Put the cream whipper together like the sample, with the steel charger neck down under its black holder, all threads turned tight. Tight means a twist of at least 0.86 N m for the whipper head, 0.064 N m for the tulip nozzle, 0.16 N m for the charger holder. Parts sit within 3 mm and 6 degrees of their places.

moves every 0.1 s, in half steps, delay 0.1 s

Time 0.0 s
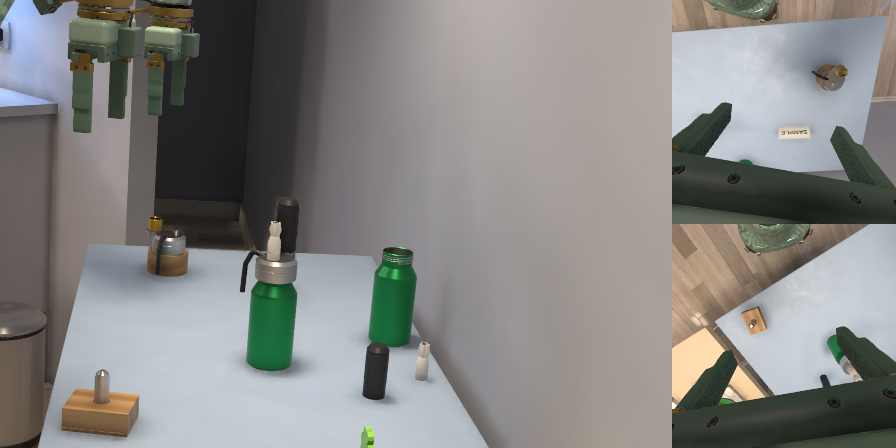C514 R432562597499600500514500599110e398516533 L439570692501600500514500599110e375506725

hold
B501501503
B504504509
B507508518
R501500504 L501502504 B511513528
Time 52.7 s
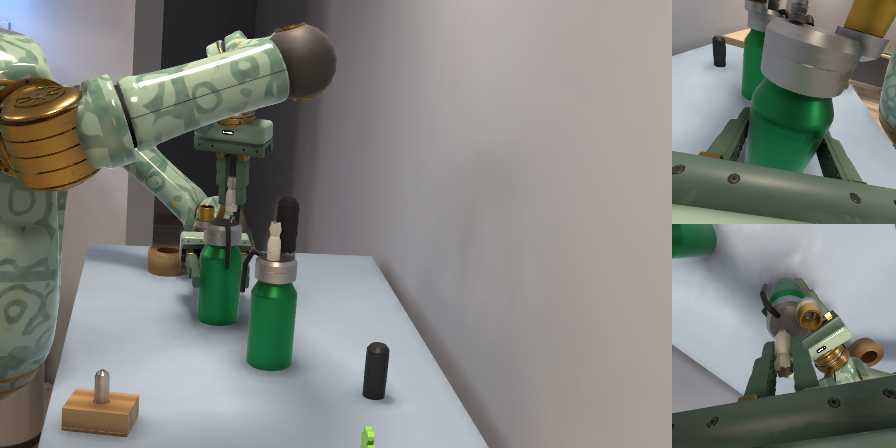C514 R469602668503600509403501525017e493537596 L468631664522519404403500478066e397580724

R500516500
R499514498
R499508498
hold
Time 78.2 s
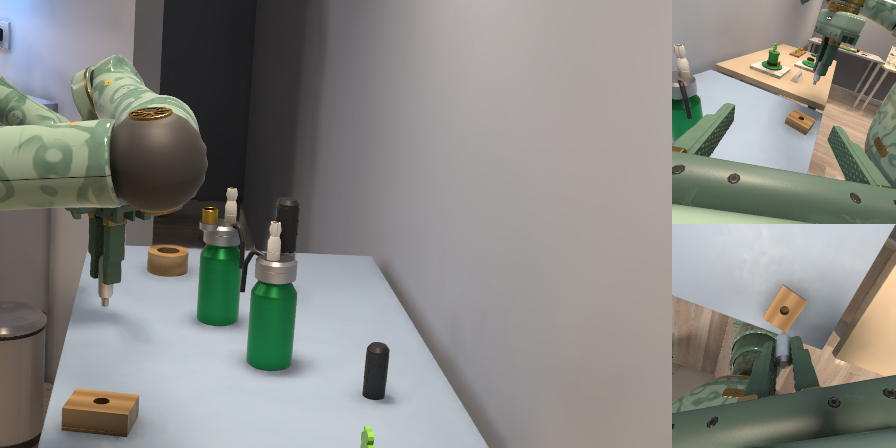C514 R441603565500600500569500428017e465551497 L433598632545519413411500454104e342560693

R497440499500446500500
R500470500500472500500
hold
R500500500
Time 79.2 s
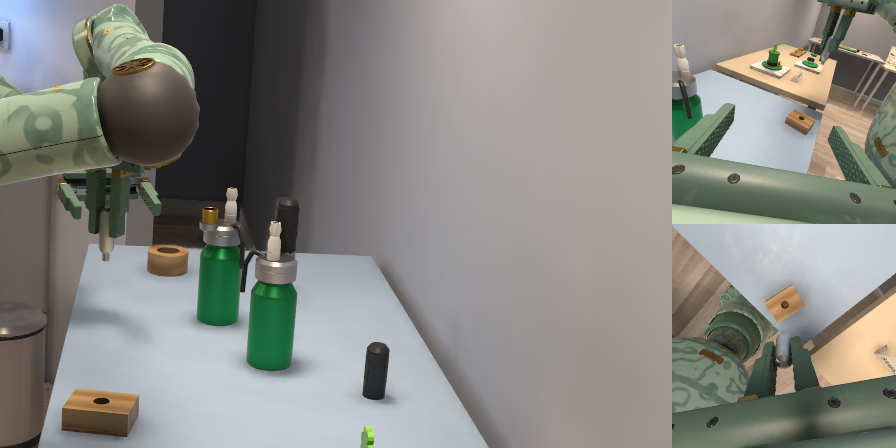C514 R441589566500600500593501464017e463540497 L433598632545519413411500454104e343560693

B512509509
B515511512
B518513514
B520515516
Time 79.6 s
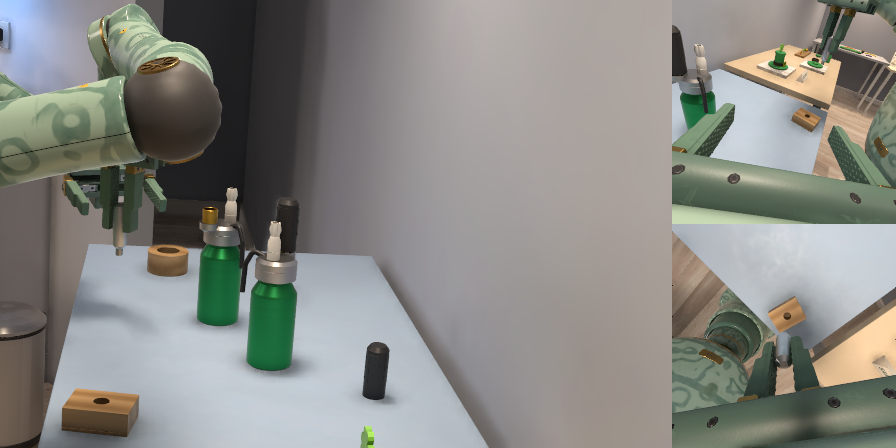C514 R444589574499600500594501467017e468540505 L434598639548519414413500451104e342560698

B522516518
B524518520
B526519521
B527519521
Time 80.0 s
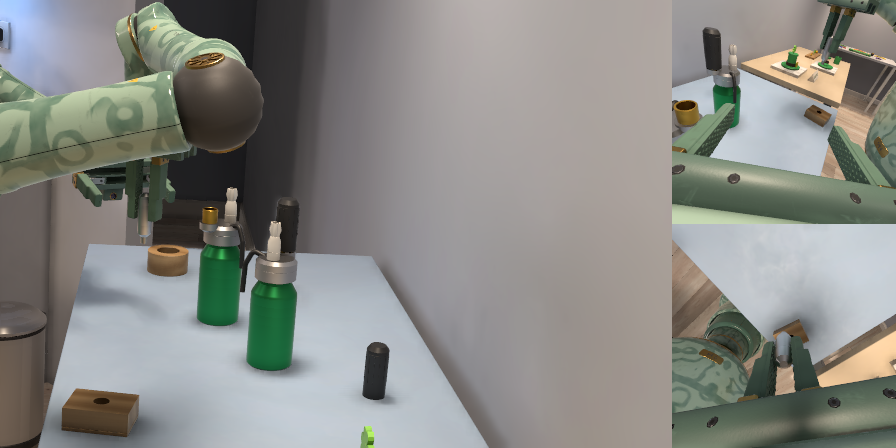C514 R448589587499600500596501471017e477540522 L435598652552519417415500447104e340560708

B526520521
B526520521
B526519521
B526518520
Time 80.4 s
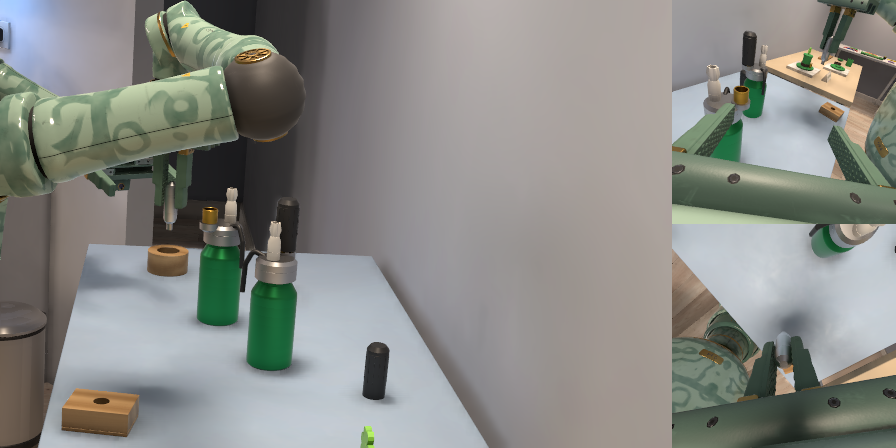C514 R454589608499600500598501478017e486540543 L436598673558519421419500441104e338560720

B524518519
B522516517
B520515516
B517513514
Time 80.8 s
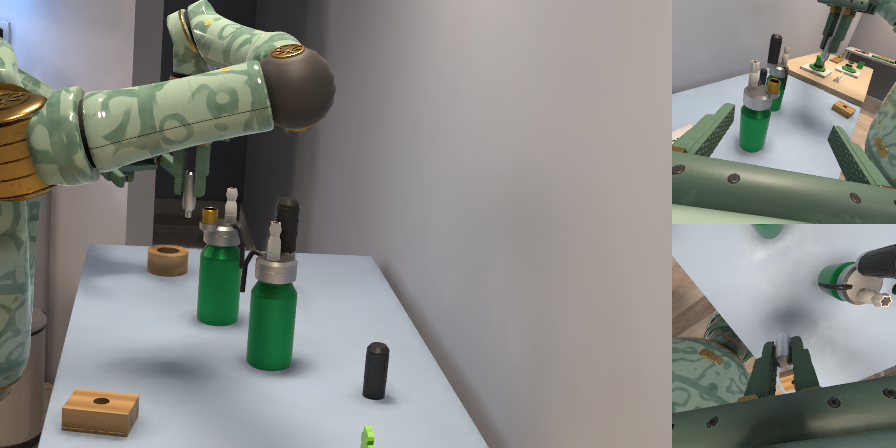C514 R458589626499600500599501484017e493540563 L436598689562519424423500436104e335560730

B514510511
B511508509
R499498496 B508506506
B504503503
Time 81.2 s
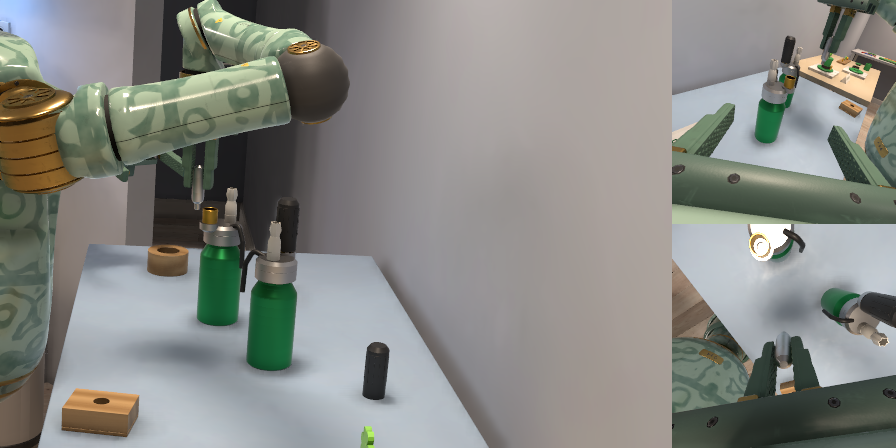C514 R459589636499600500599501487017e497540575 L435598698565519426425500434104e332560736

hold
hold
hold
hold
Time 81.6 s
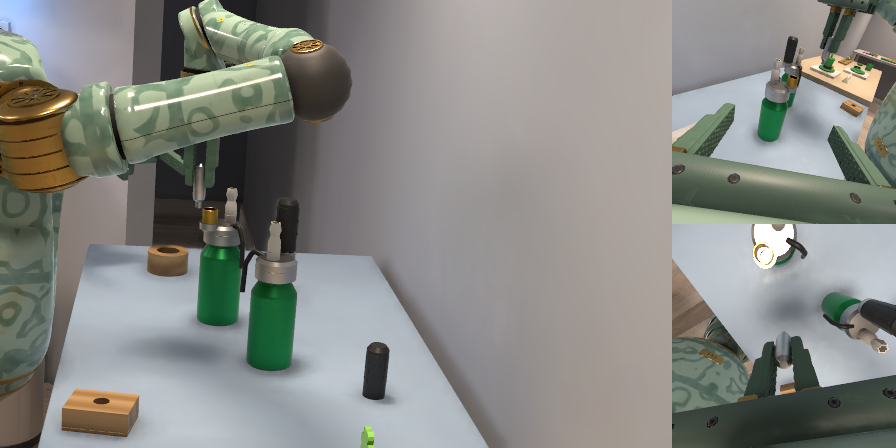C514 R459589638499600500599501488017e498540577 L435598700566519427426500433104e332560737

hold
hold
hold
R502490525
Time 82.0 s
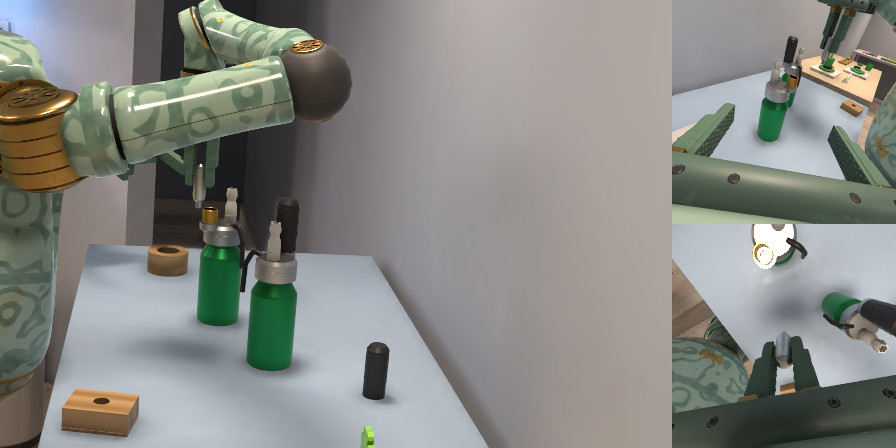C514 R459589638499600500599501488017e498540577 L435598700566519427426500433104e332560737

R503478554500502500500
R503464575500504500500
R507454584
R506462576501502497500
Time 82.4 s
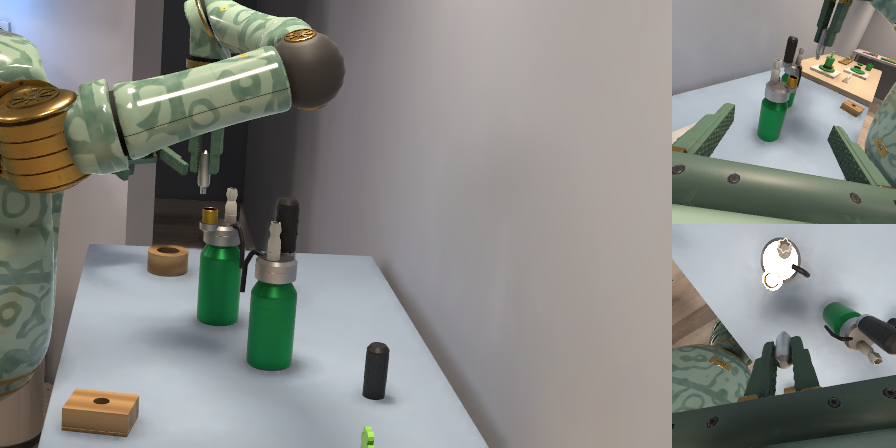C514 R460586646499600500599501487017e494536585 L435598700566519427426500433104e332560737

R505480559501504497500
R503508535
R502530512
R500526500
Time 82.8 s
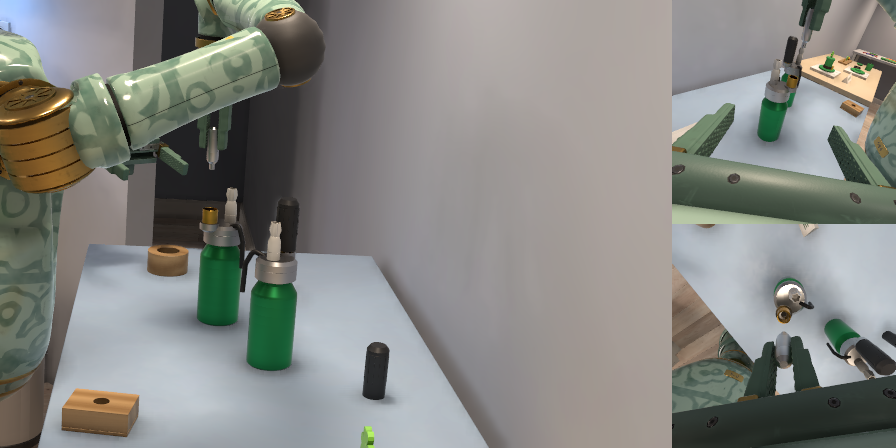C514 R461580662500600499599500485017e489533596 L435598700566519427426500433104e332560737

R499508498
hold
hold
R500524500
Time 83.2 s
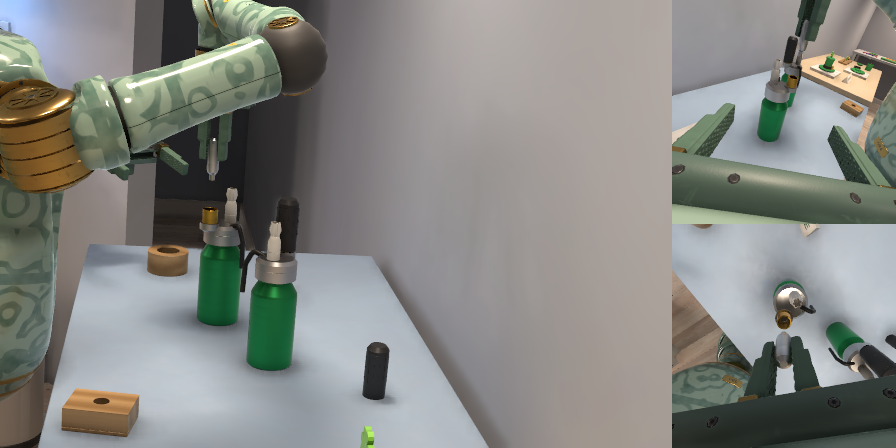C514 R461584662500600500599500485017e490535596 L435598700566519427426500433104e332560737

R500550500
R500556500
R500548500
R499538498
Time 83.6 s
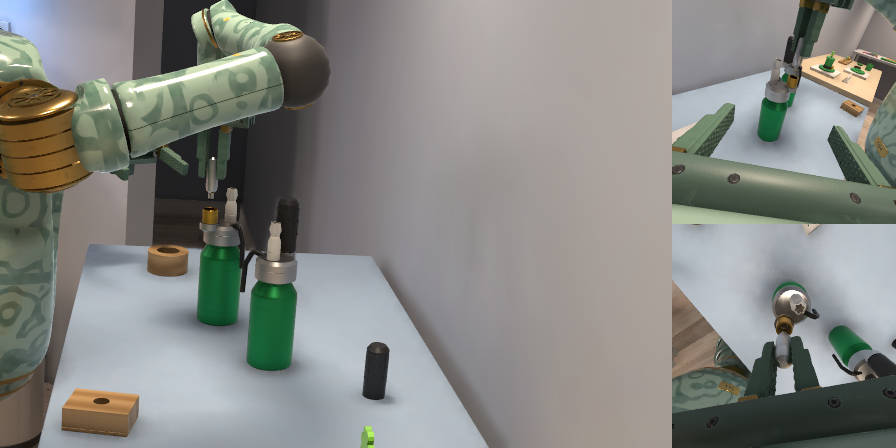C514 R461592662500600500599500485017e491540597 L435598700566519427426500433104e332560737

R499526498
R499520498
R500516500
R500510500
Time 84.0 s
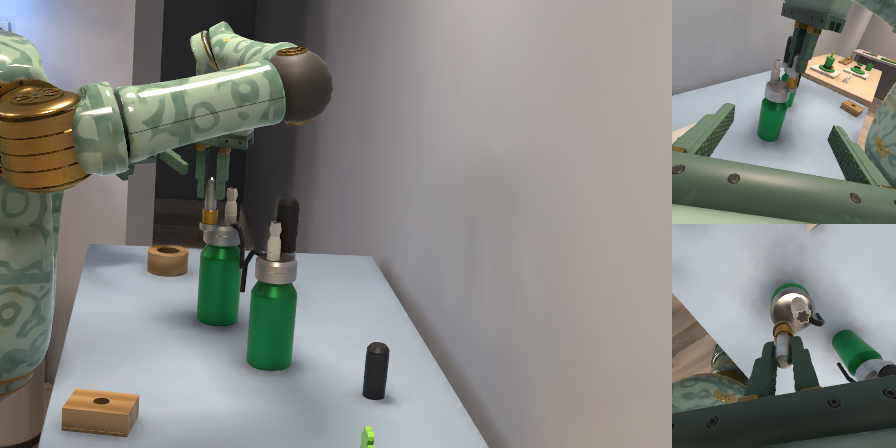C514 R461599662500600500599500485017e492544597 L435598700566519427426500433104e332560737

hold
hold
R500502500500500500513
hold
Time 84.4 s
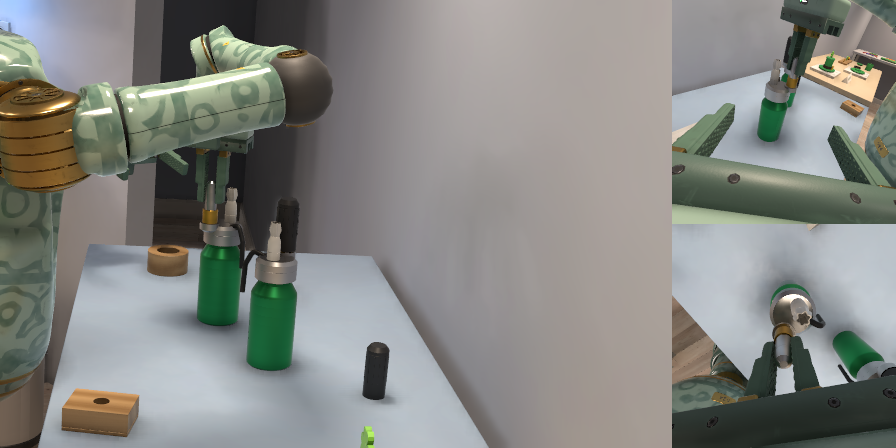C514 R461600662500600500599500485017e492545597 L435598700566519427426500433104e332560737

hold
R497500499
R497494499
R499470498500498500500
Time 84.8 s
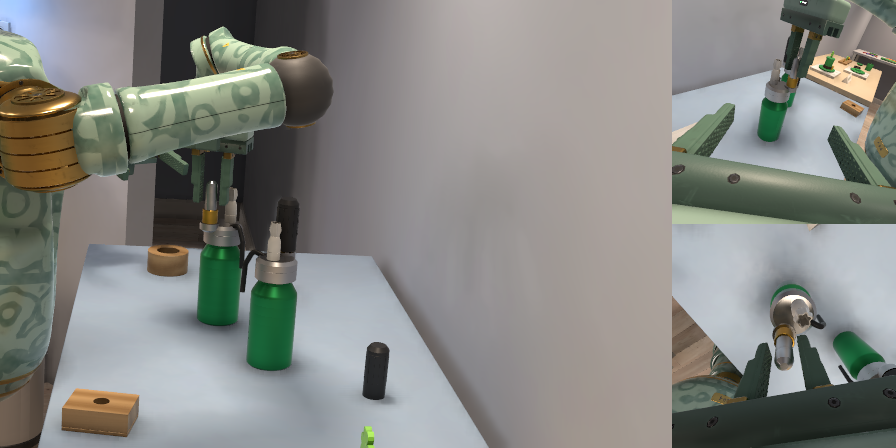C514 R461601662500600500599500485030e492545597 L435598700566519427426500433104e332560737

R501446497500496500520
R509434489500496500500
R524434475500496500500
R552450453500496500500
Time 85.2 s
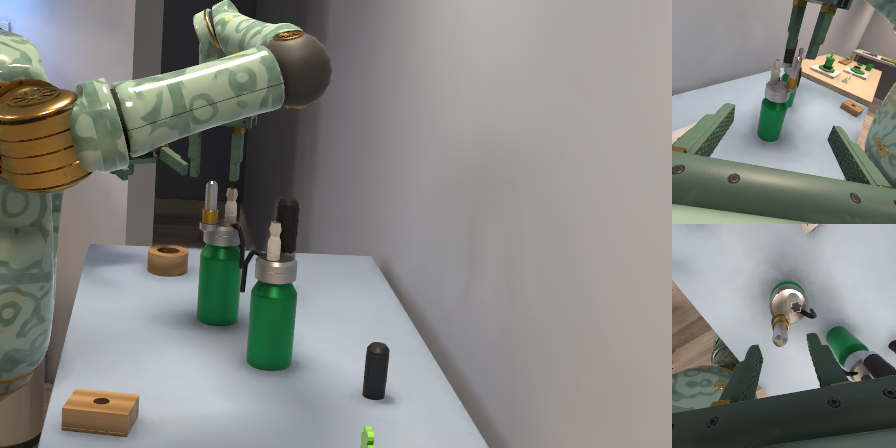C514 R463589661500600500599500487050e491539595 L435598700566519427426500433104e332560737

R578464430500496500500
R587468419498494501500
R587468419
R588472421499496498500
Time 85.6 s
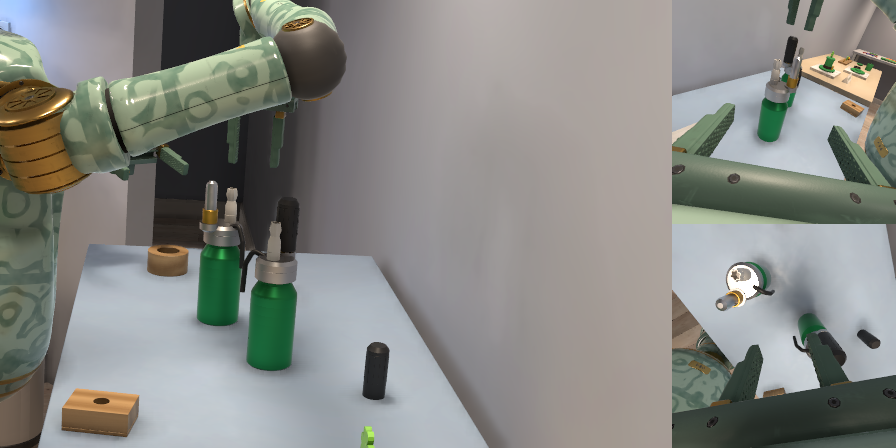C514 R480581646500600500600500491050e495534578 L435598700566519427426500433104e332560737

R591476419499494498500
R593488417498494501500
R591506418498496501500
R584534424499496498500
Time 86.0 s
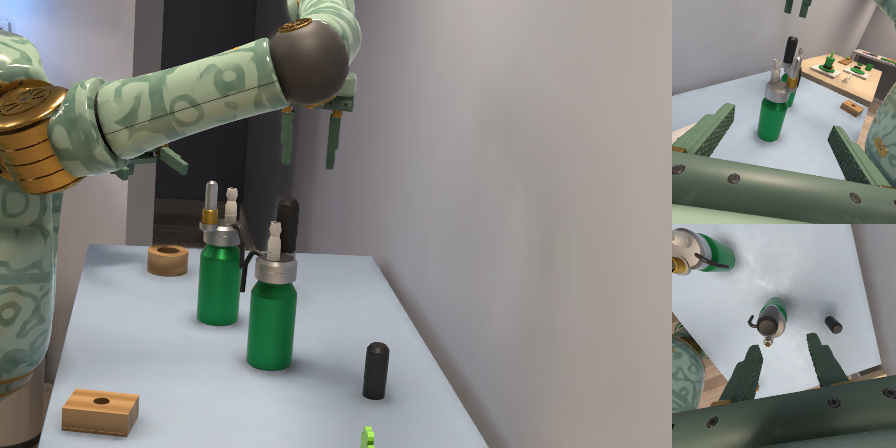C514 R497577630499600500600501495050e496533558 L435598700566519427426500433104e332560737

R576560431499494498500
R563586443497494499500
R552602453497496499500
R541610463499496498500
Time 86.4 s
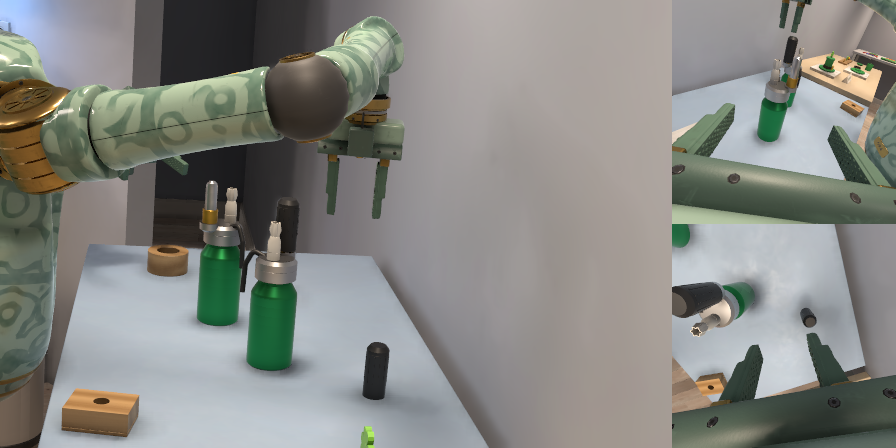C514 R514589615499600500600501499050e496540545 L435598700566519427426500433104e332560737

R534612470499496498500
R530610471499494498500
R530602471
R526572477500496500500
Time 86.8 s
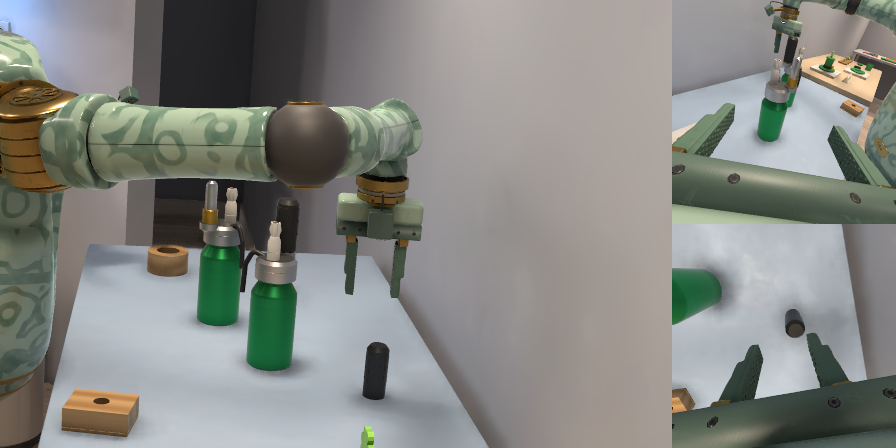C514 R522614608500600500600500503050e498552540 L435598700566519427426500433104e332560737

R521538480500496500500
R511514488
hold
hold
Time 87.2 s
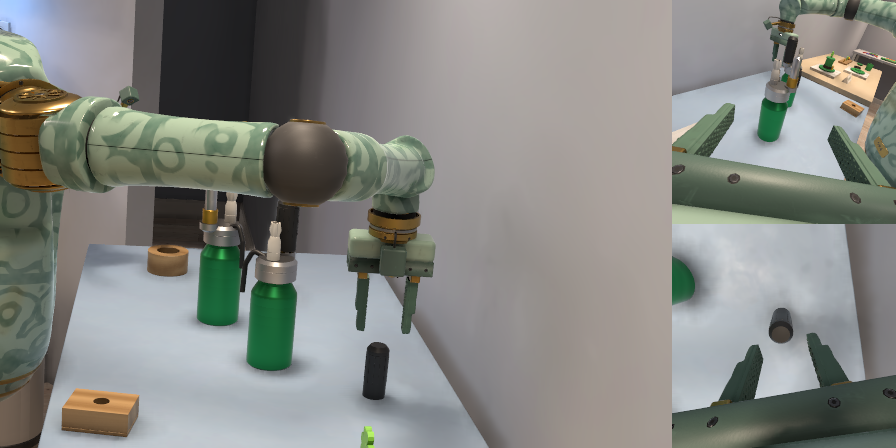C514 R527625604500600500600500505050e498557539 L435598700566519427426500433104e332560737

hold
hold
hold
R498498501
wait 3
R497526505502500499500
R494550508
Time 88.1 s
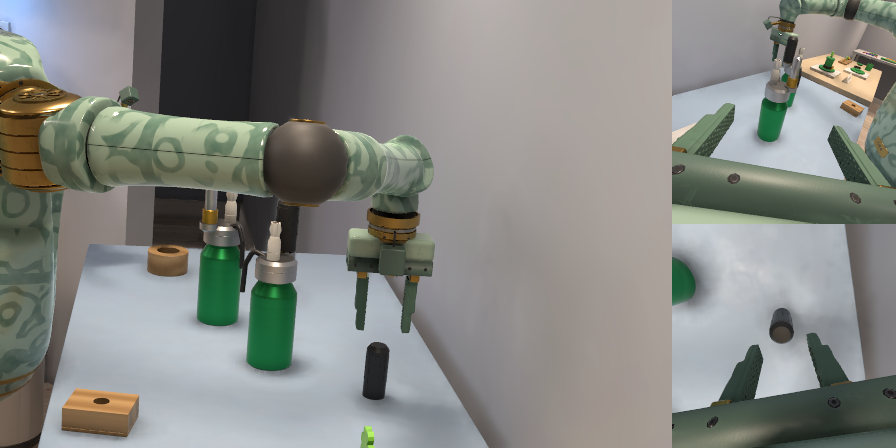C514 R527625604500600500600500505050e498557539 L435598700566519427426500433104e332560737

R497554505
R499542503
R500522500
R499506498
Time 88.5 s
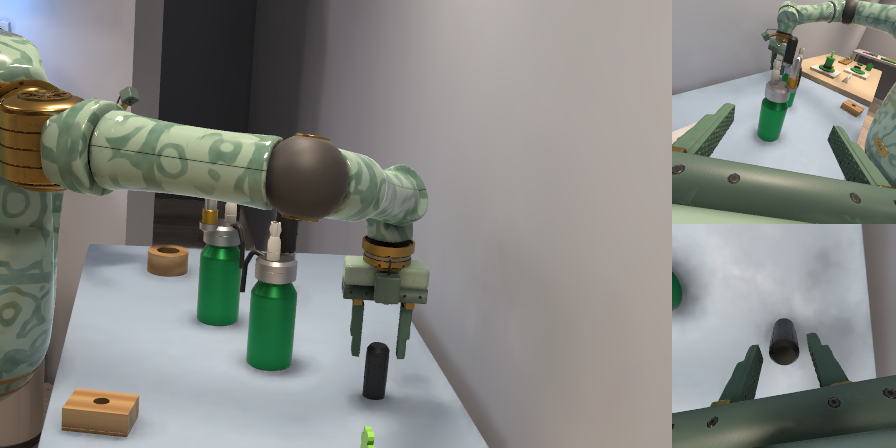C514 R526636605500600500600500505050e498561541 L435598700566519427426500433104e332560737

hold
R499498498500500500472
hold
R500500500
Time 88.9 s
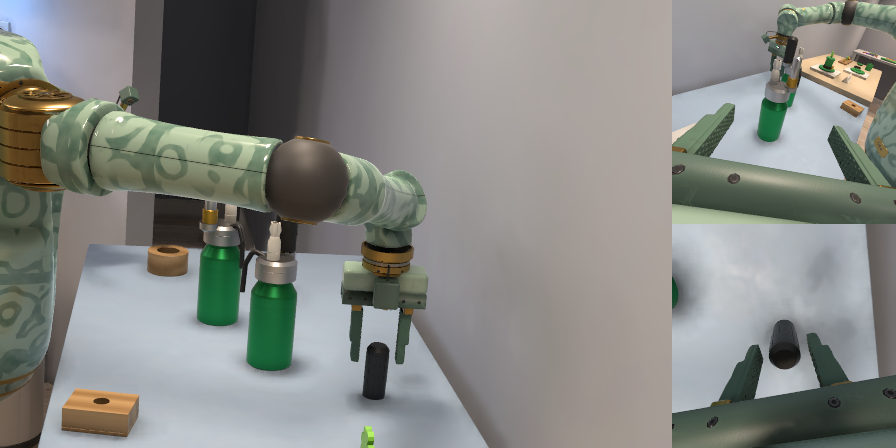C514 R526636605500600500600500505049e498562541 L435598700566519427426500433104e332560737

hold
hold
hold
R499464504500496500500 L521518487500510500503
R501426515499488498500 L546536474500520500500
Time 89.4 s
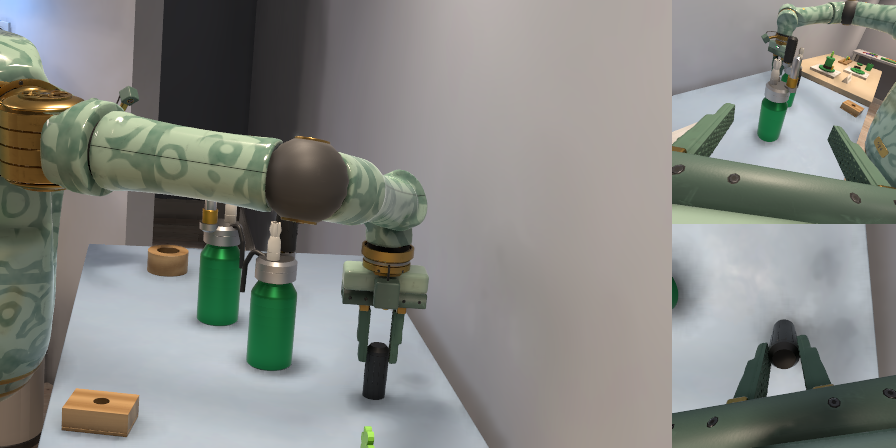C514 R526636605500600500600500505030e498562541 L435598700566519427426500433104e332560737

R500404534500464500500 L567552465500530500500
R495398554500438500500 L575562459500538500500
R481398569500424500500 L578566455500544500500e666536481
R469406578498418501500 L575564459500542500500e662540461
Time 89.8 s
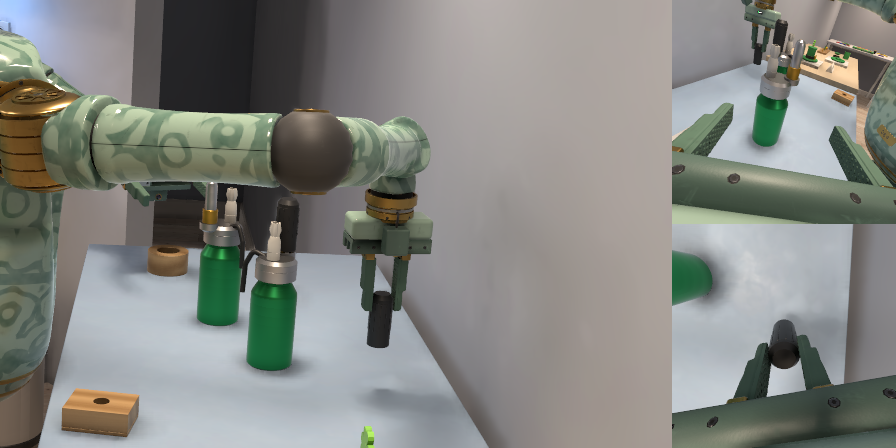C514 R526620611500600501597499525030e499553545 L446607694551519416415500448107e359564740

R457416580498416501500 L561550467500532500500
R445424581500416500500 L541534478502522499500
R431428579500414500500 L519516487502512499500
R422434576499416498500
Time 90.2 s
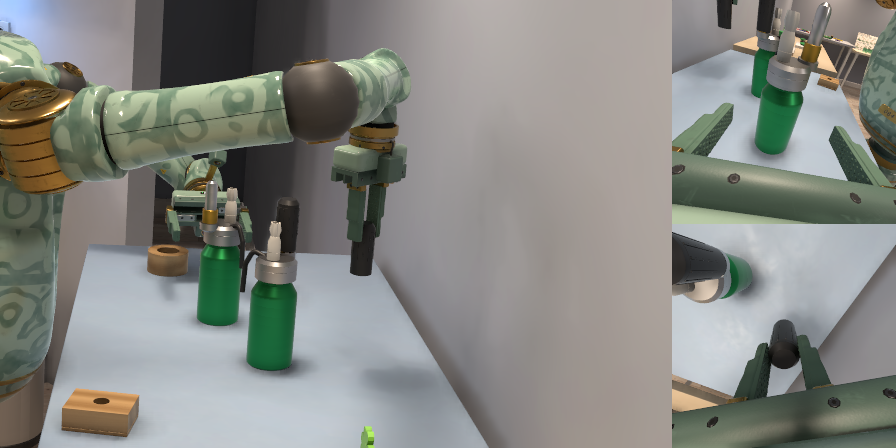C514 R517598630500600500557500582030e499541560 L462620686523519405403500476107e387573731

R414440572500416500500
R409444568500416500500
R407448562500416500500 L500500500
R402450555500416500500
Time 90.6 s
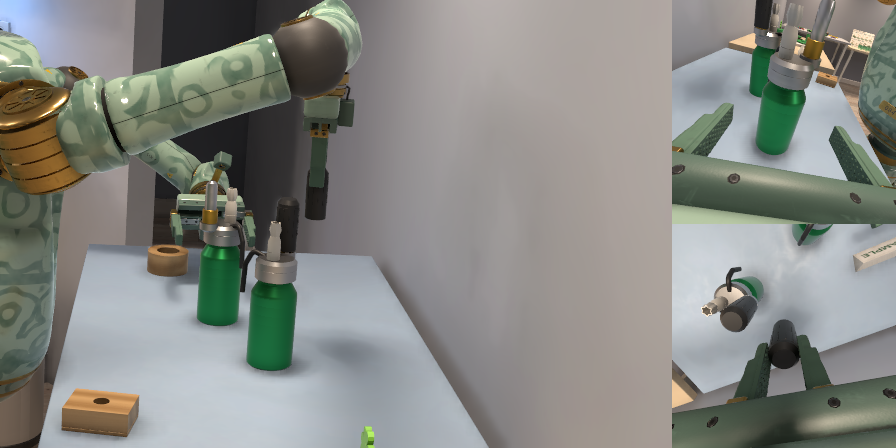C514 R498584646501600500494500600030e495531574 L463621685522519404403500478107e389574730

R397450551500416500500
R393452546500418500500
R392460537500422500500
R399472527500432500500
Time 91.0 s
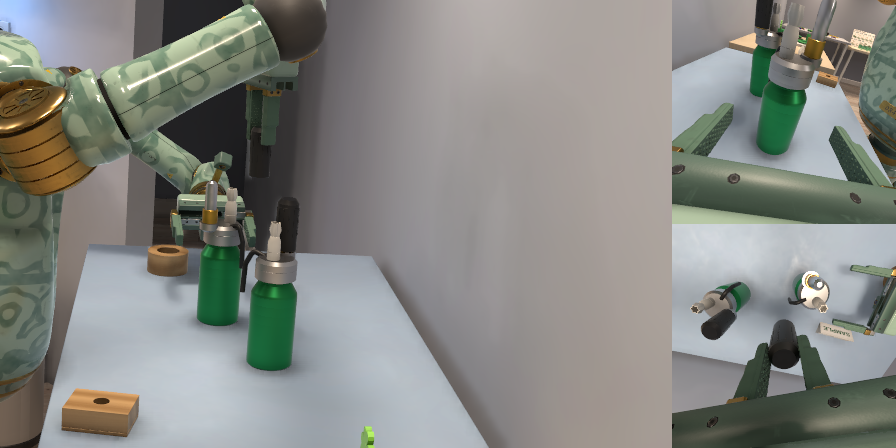C514 R479575657501600500441500581030e488523587 L463621685522519404403500478107e389574730

R435502513501458502500
R472528505501482502500
R492524501
hold
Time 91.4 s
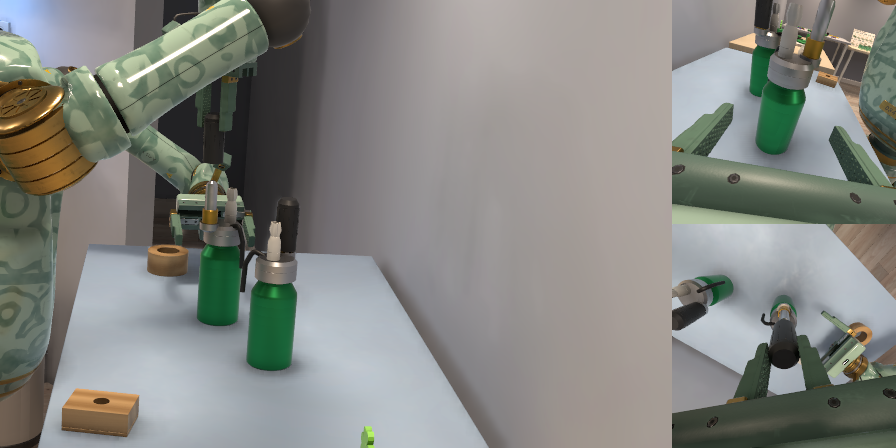C514 R461573662501600501413500549030e484522593 L463621685522519404403500478107e389574730

R499500498
hold
hold
hold
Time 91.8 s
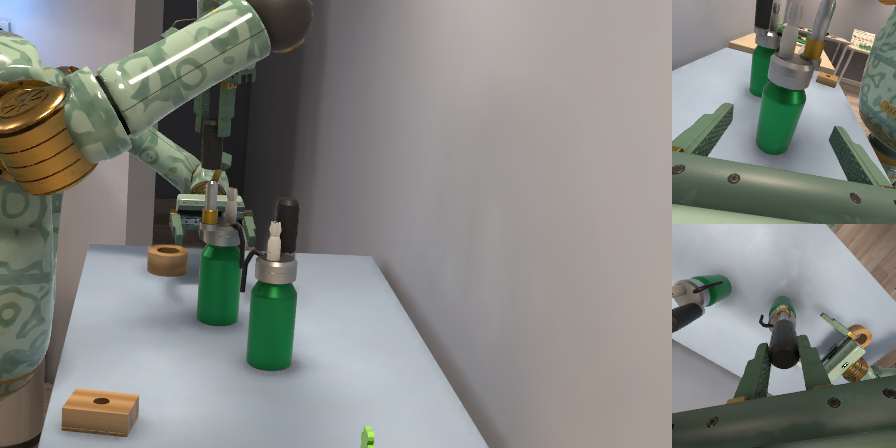C514 R460574662500600501413500549030e484522593 L463621685522519404403500478107e389574730

hold
R502500499
R502500499
hold
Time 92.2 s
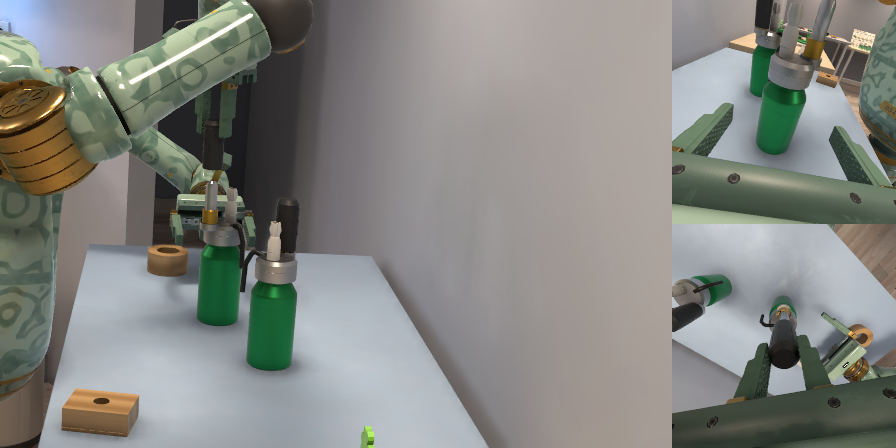C514 R461575662500600501413500549030e484522593 L463621685522519404403500478107e389574730

hold
L502518480
L508536460
L510546448
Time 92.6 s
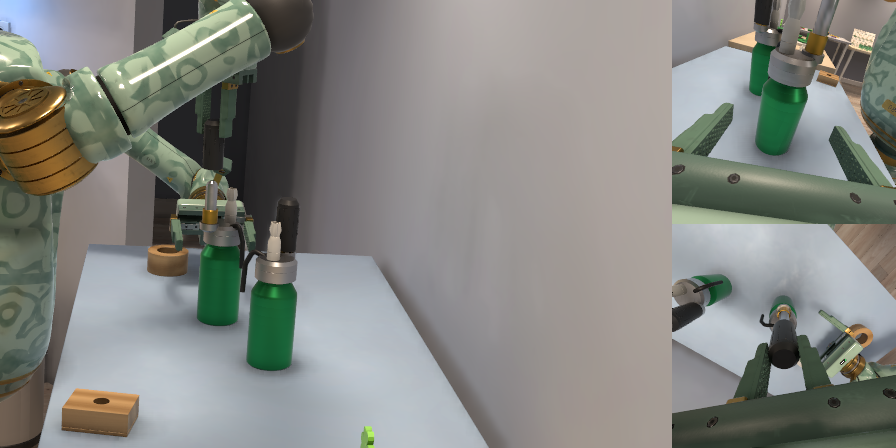C514 R461575662500600501413500549030e484522593 L463624682522519404403500478107e390575729

L512546441
L514526439
L513508437e518502486
L510500448
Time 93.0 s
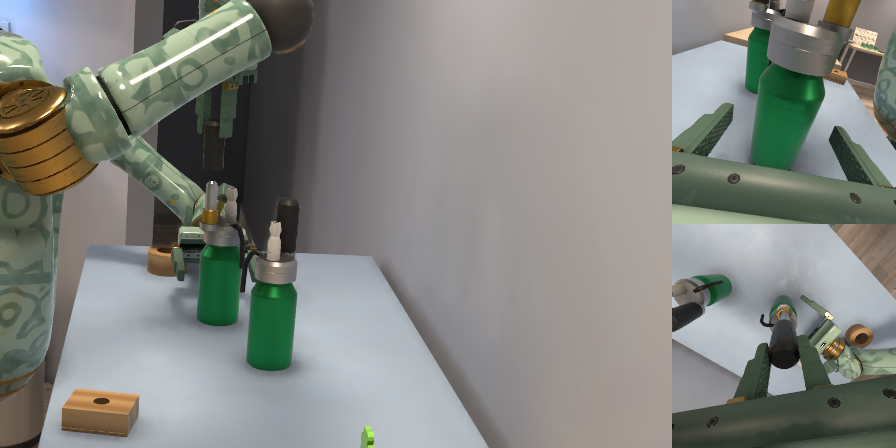C514 R461575662500600501413500549030e484522593 L466631671522519404403500478107e394581725

L506498467
L503500482
L501500496
hold
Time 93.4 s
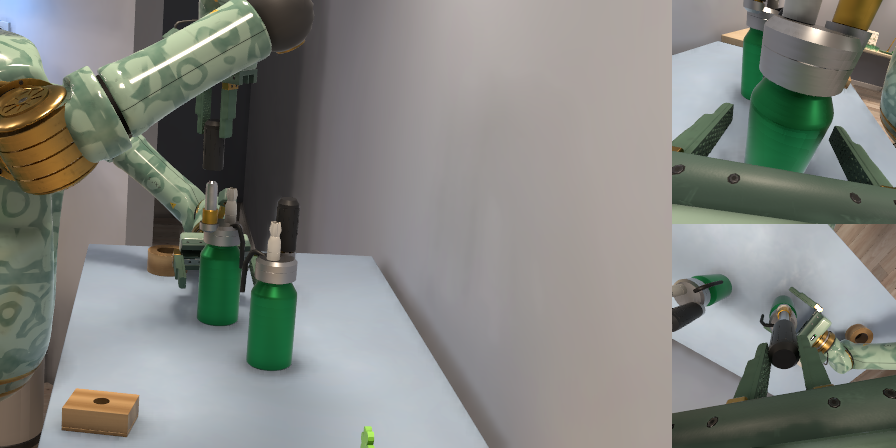C514 R461575662500600501413500549030e484522593 L468632663522519404403500478107e396581723

L498498501501500502460
L498498501501500502460
L500498500500500500460
L500500500500500500460
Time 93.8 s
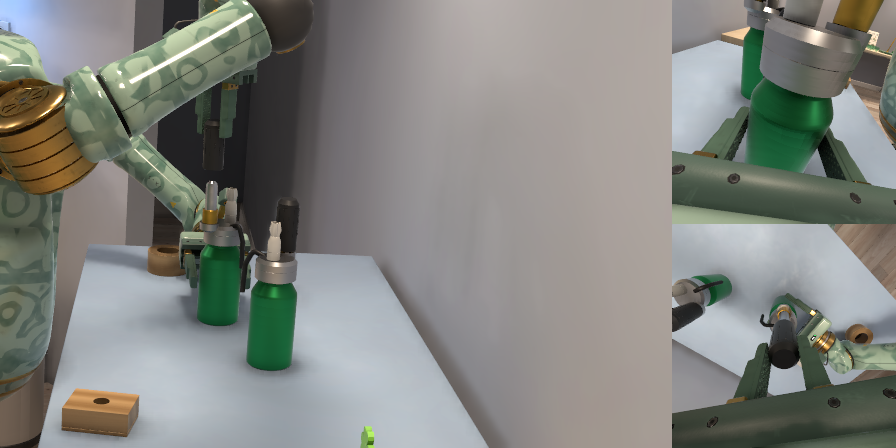C514 R461575662500600501413500549030e484522593 L468632663522519404403499478071e396581723

L499500498500500500490
L499500498500500500490
L499500498500500500490
hold
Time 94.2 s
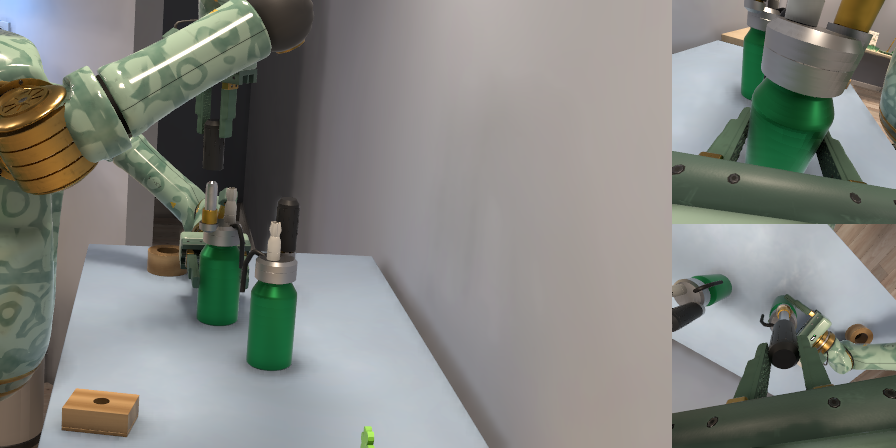C514 R461575662500600501413500549030e484522593 L468632663522519404403499478065e396581723

hold
hold
hold
R497514497498484501500
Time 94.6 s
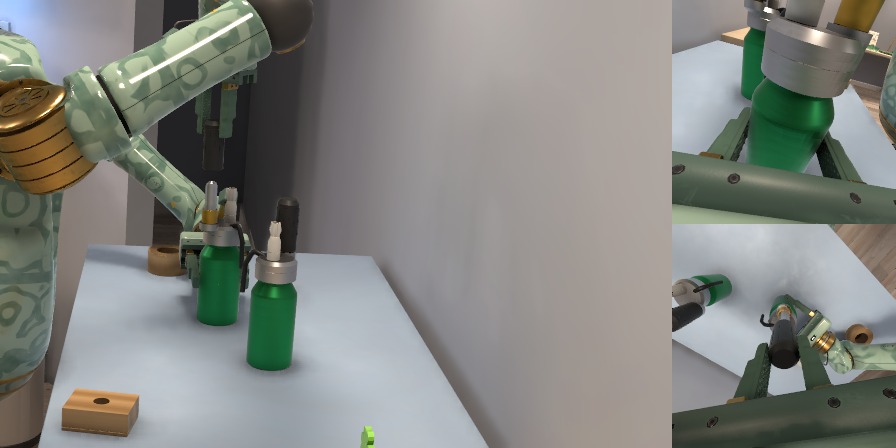C514 R461575662500600501413500549030e484522593 L468632663522519404403499478065e396581723

R497530497498472501500
R499542498498482501500
R501548497
R499544498
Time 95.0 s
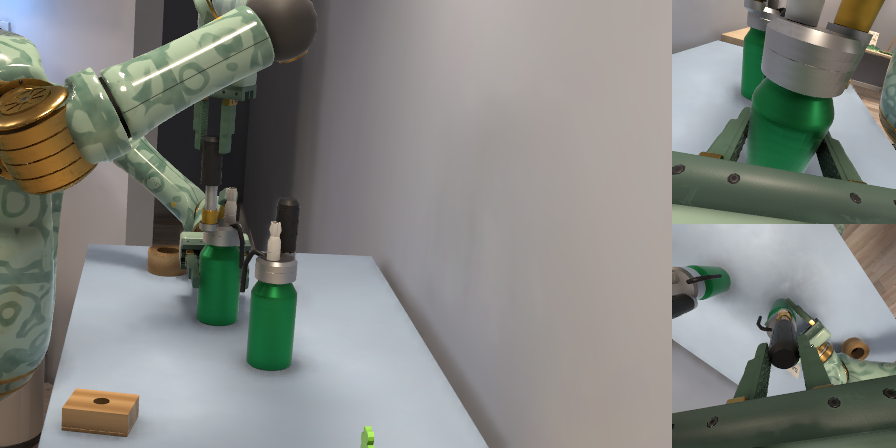C514 R461582662500600499407500537030e486525594 L468632663522519404403499478065e396581723

R500530500
R499514498
R499504498
hold
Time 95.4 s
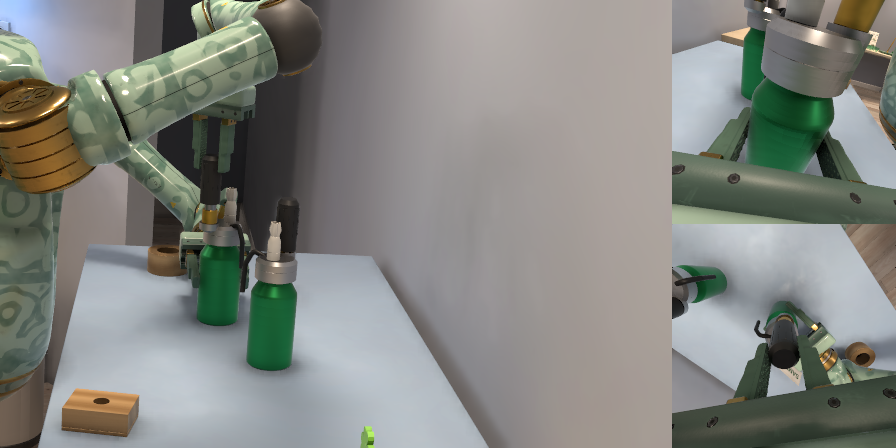C514 R461588661500600499407500537030e488529595 L468632663522519404403499478065e396581723

hold
hold
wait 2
R497498499
hold
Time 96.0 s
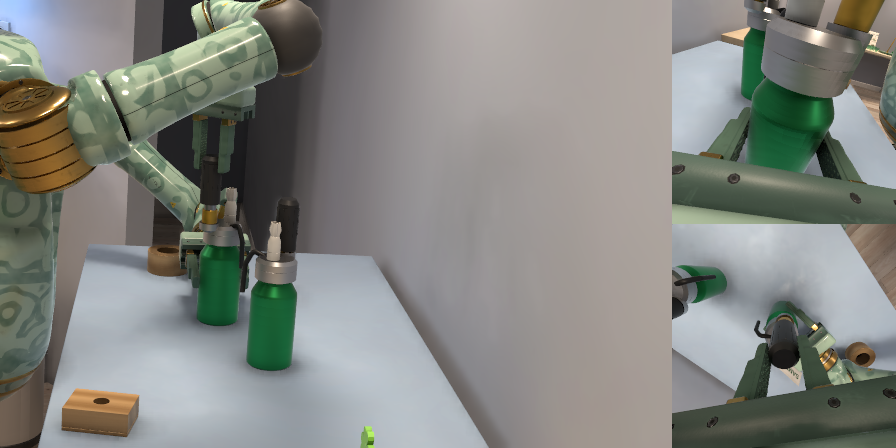C514 R461588661500600499407500537030e488529595 L468632663522519404403499478065e396581723

hold
hold
R500508500502488499500
R503516501502480499500
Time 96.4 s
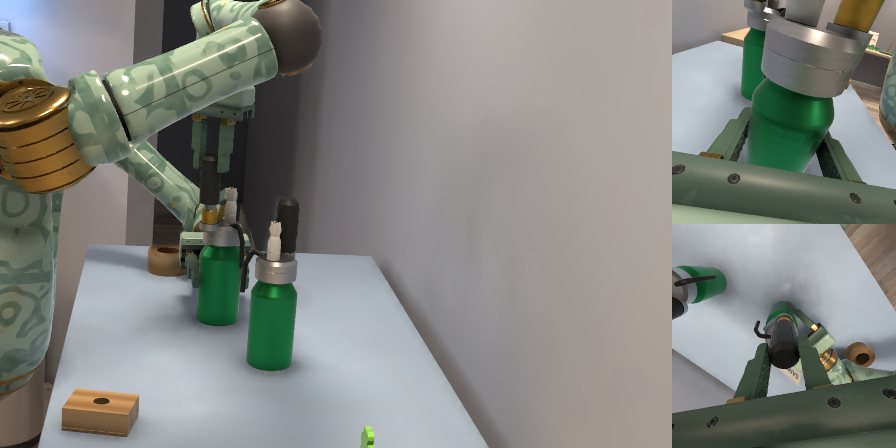C514 R460588662500600500407500536030e488529595 L468632663522519404403499478065e396581723

R503518501500488500500
R500518500500496500500
R499518498
R499516498
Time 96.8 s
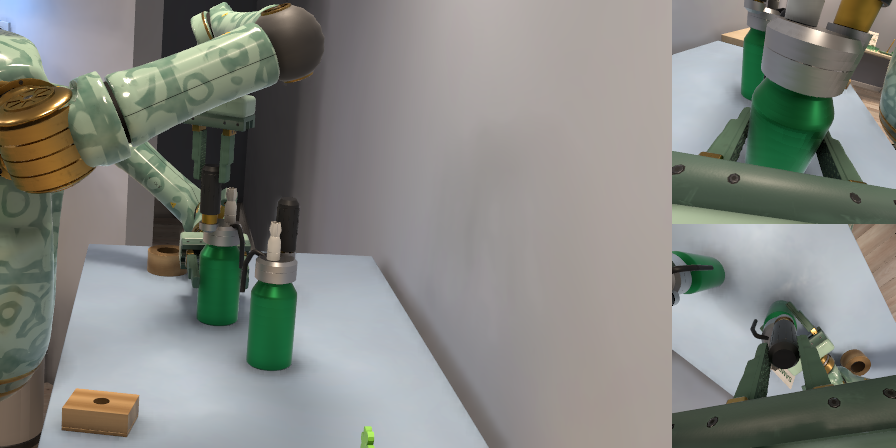C514 R461592662500600500404500528030e488531595 L468632663522519404403499478065e396581723

hold
R499504498
hold
hold
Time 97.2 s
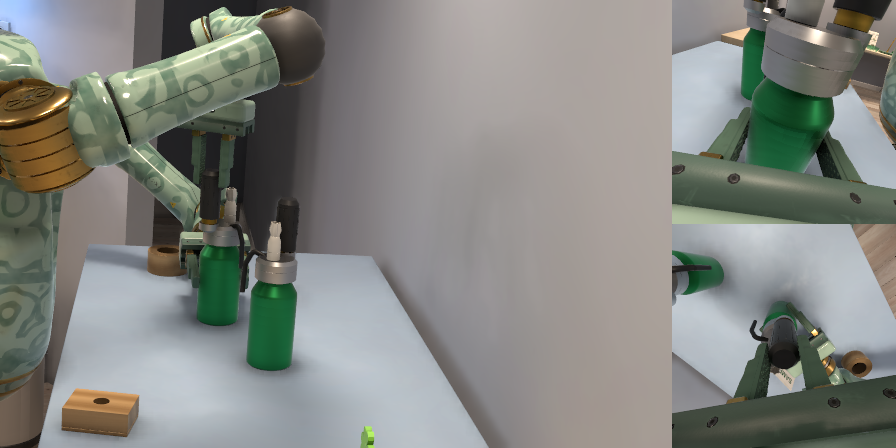C514 R461594662500600500404500528030e489532595 L468632663522519404403500478065e396581723

R499504498500550500500 L500500500500496500500
R499504498501600502500 L500500500500490500500
R499504498501616502500 L502500499500488500500
R501504497501618502500 L502500499500490500500
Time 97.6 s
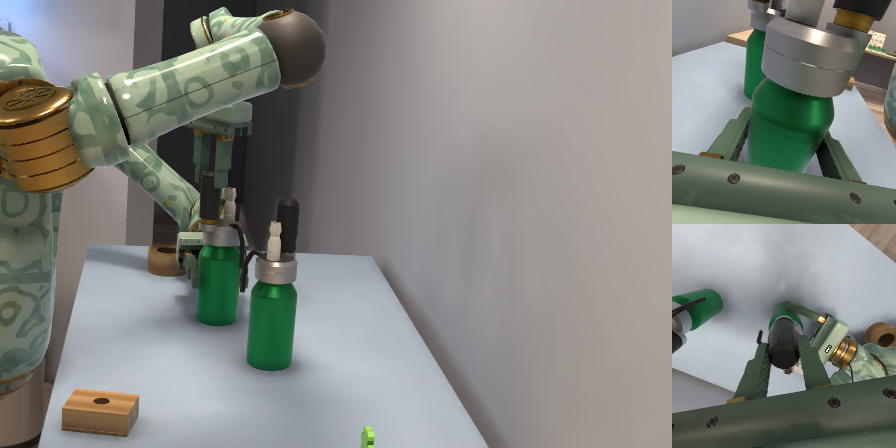C514 R461594662500600500428500569030e489533595 L468632663526519405404500473065e395581725

R501502497501618502500 L502500499500490500500
R502502499501618502500 L504500499500490500500
R502502499501618502500e506520504 L504500499500488500500
R502502499502620499500 L504500499500488500500
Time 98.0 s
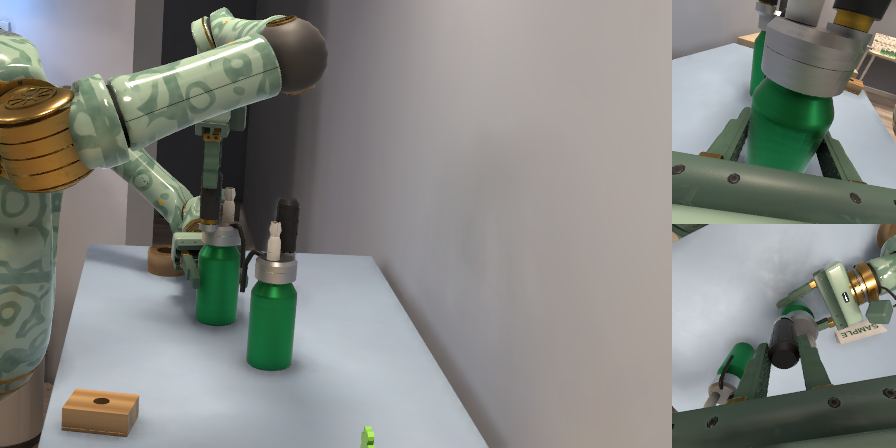C514 R461594661500600500509500600030e490535595 L468632663533519408406499466065e391581726

R503502501502618499500 L504500499502488499500
R504502501503618501500 L504500499502488499500
R504502501503618501500 L504500499502490499500
R504502501502618499500 L504498499502490499500
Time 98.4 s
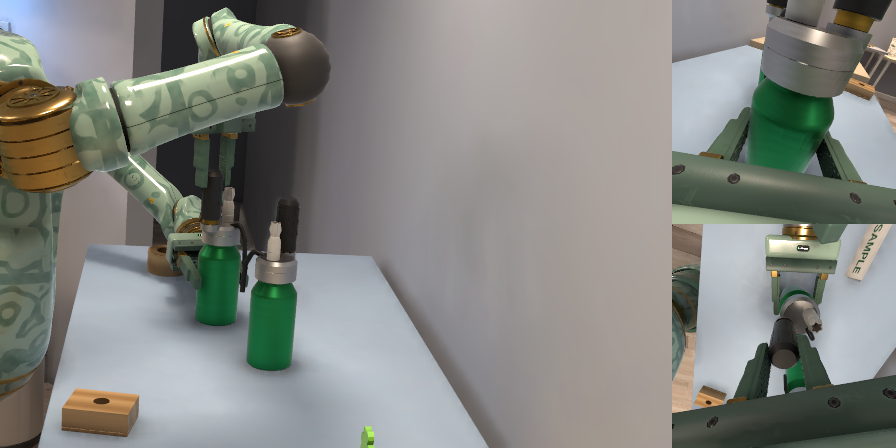C514 R461594661499600500584501555030e491538595 L468632663541519411409499458065e388582728

R504502501502620499500 L502498499500488500500
R504502501502620499500e507528502 L502498499500488500500
R504502499500618500500 L499498498500490500500
R504502499501618502500 L499498498500490500500
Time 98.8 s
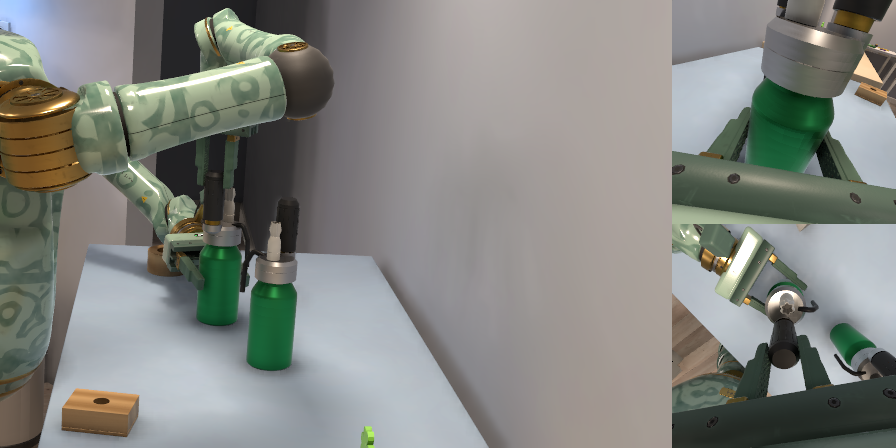C514 R462594661500600500595500468030e492542595 L469632664548519414413499451065e385583730

R504502499503618501500 L499498498500490500500
R504502499502618499500 L499498498502490499500
R504502499501618502500 L500498500502490499500
R504502499503618501500 L498498501499490498500
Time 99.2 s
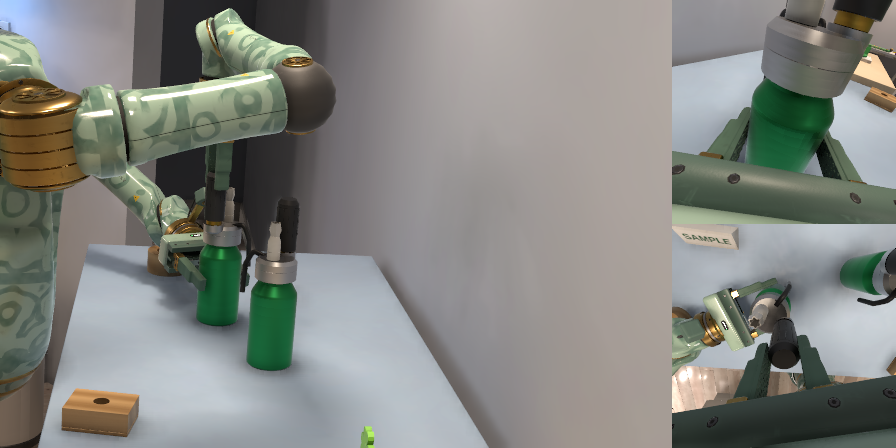C514 R463594661500600500534500406030e493547596 L469632664555520419417499444065e381584730

R504502499502618499500 L498498501499490498500
R504500499500618500500 L498498501500490500500
R504500499502620499500 L498498501502490499500
R503502497502620499500e503538503 L498498501502490499500
